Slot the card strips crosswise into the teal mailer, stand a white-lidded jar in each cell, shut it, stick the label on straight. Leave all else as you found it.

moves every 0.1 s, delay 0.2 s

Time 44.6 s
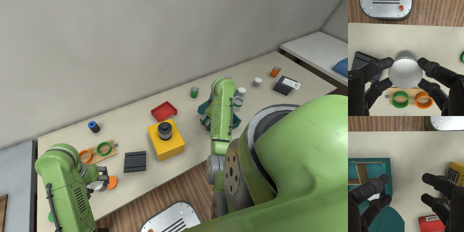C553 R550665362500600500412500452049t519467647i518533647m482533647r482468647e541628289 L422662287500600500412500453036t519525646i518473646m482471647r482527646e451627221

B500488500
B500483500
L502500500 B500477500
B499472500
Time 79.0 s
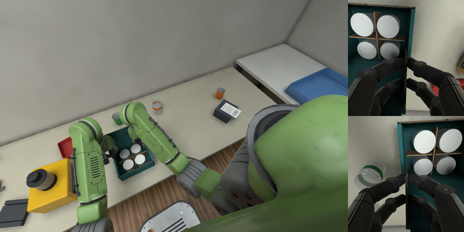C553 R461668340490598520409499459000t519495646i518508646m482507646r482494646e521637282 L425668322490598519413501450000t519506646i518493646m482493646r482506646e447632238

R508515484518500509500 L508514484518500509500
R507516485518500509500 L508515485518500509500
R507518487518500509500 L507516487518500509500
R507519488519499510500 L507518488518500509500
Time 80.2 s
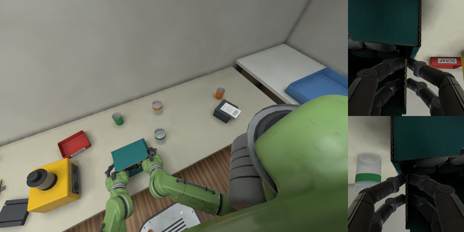C553 R467684328463556574410496457000t519495646i518508646m482507646r482494646e564641260 L431685310463556574412505452000t519506646i518493646m482493646r482507646e449638188

hold
Rt500513493i500481490m500483491r500515492
Rt500505498i500493497m500494497r500505498
Rt500499500i500501500m500501500r500499500
Rt500499500r500499500
Rt500498500i500502500m500502500r500499500
Rt500498500i500502500m500502500r500498500
Rt500494500i500506500m500506500r500495500 L500501501
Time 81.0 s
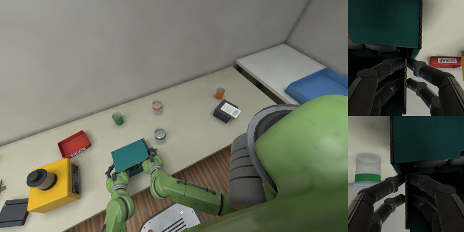C553 R467684328462556574410496457001t519492647i518509647m482509647r482491646e564641261 L431685310462556574413505452000t519506646i518493646m482493646r482507646e449638188

Rt500488499i500511500m500511500r500487500
Rt500487499i500509500m500509500r500489500
Rr500493500
Rt500498500r500498500
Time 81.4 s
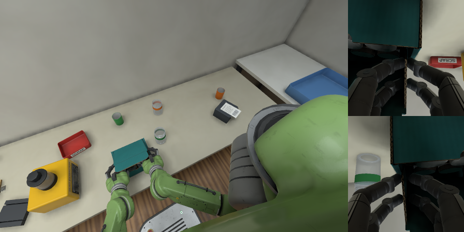C553 R467685328462556574410496457017t519483647i518516647m482516646r482484646e564641261 L431685310462556574413505452000t519506646i518493646m482493646r482507646e449638188

Rt500502500m500501500
hold
hold
hold
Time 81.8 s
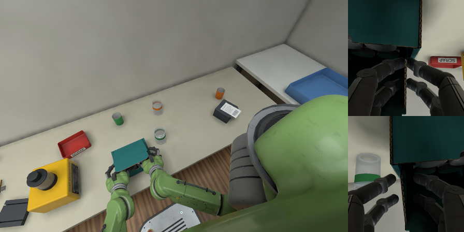C553 R467685328462556574410496457025t519479646i518520647m482519647r482480646e564641261 L431685310462556574413505452000t519506646i518493646m482493646r482507646e449638188

hold
R501501499
R504495493
R508488484
R514481473
R518474465500500499500
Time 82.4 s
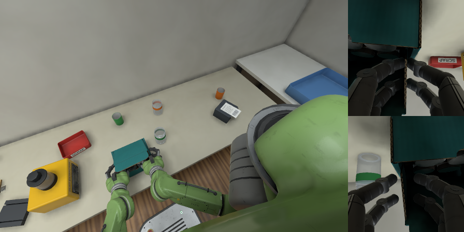C553 R468682325462556574410496457024t519480646i518520647m482520647r482480646e567640261 L431685310462556574413505452000t519506646i518493646m482493646r482506646e449638188

R518468462500497496500
R513465465500495492500
R498461478498496491500
R482459492496498493500
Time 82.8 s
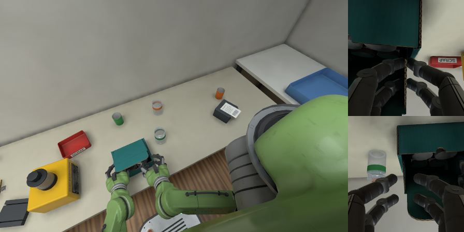C553 R475669310462558572412501453024t519480646i518520647m482520647r482480646e575636272 L431685310462556574413504452000t519506646i518493646m482493646r482507646e448638188

R471462503496499495500
R468470509496500497500
R470489512496500498500
R476508511
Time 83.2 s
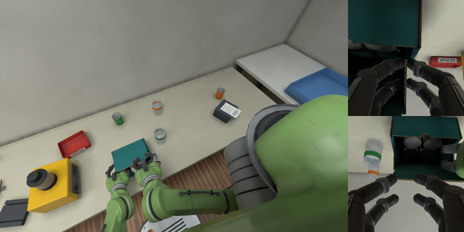C553 R465653309466565568413505451024t519480646i518520647m482520647r482480646e558641269 L431685310462556574412504452000t519506646i518493646m482493646r482506646e449638188

R486515506499500500500
R494514502
R499509500
hold
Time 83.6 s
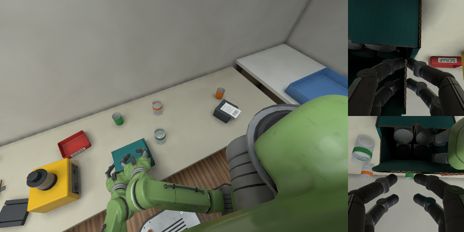C553 R458657312466567566413504451024t519480646i518520647m482520647r482480646e551642267 L431685310462556574412504452000t519506646i518493646m482493646r482506646e449638188

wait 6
Lt500491496i500512495m500512495r500489495
Lt500501500i500501500m500501500r500499500
Li500499500m500499500r500501500
Lt500501500i500498500m500499500r500501500
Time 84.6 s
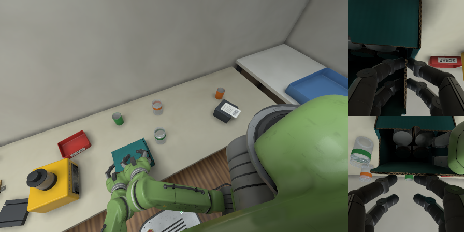C553 R458658312466567566413504451024t519480646i518520647m482520647r482480646e552642267 L431685310462556574412504452000t519506646i518493646m482493646r482507646e449638188

Lt500501499i500498499m500498499r500502499
Lt500502499i500497499m500498499r500502499
Lt500509500i500491500m500491500r500509500
Lt500512500i500490501m500490500r500511501
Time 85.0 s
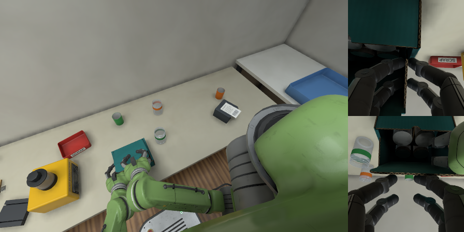C553 R458658312466567566413504451024t519480646i518520647m482520647r482480646e552642267 L431685310462556574412504452004t519510646i518490646m482490646r482509646e449638188

Lt500512500r500509501
Lt500505500
Lt500500501
Lt500497500i500499500
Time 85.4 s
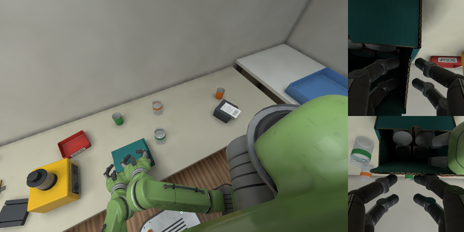C553 R458658312466567566413504451024t519480646i518520647m482520647r482480646e552642267 L431685310462556574412505452026t519523646i518481646m482481646r482519647e449638188

hold
hold
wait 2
L502498496
L506493488
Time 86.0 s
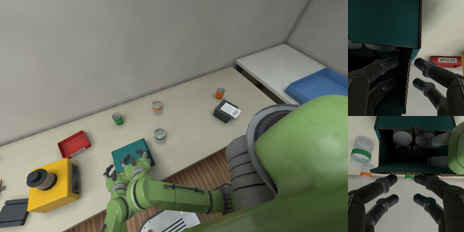C553 R458658312466567566413504451024t519480646i518520647m482520647r482480646e552642267 L431685310462556574412505452024t519520646i518480646m482480646r482520647e449638188

L508486478
L507482468499498499500
L495484467497493498500
L474492472496487497500
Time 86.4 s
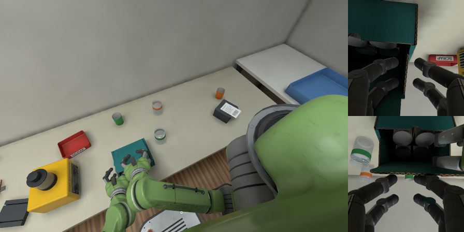C553 R458658312466567566413504451024t519480646i518520647m482520647r482480646e552642267 L434679301462557573413505451024t519520646i518480646m482480646r482520647e444634181

L462497480494485496500
R501502501 L464495489491488496500
L473491499489493495500
L482490506486500493500
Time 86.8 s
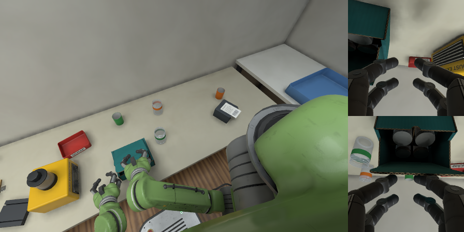C553 R458658312466567566413504451024t519480646i518520647m482520647r482480646e552642268 L421676292453565560423504436024t519520646i518480646m482480646r482520647e452631178

R500501500 L489488512485505491500
L492486516485507490500
Re500501500 L493485517484507490500e494504555
L494485517484507491500
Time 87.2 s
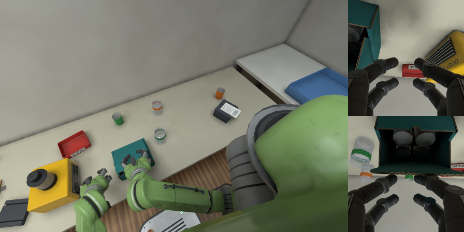C553 R458658312466567566413504451024t519480646i518520647m482520647r482480646e552642267 L416671296464581547421501439024t519520646i518480646m482480646r482520647e459636194

L495486517484507491500
L496488516484507490500
L499489516484507490500
L501491516484507490500
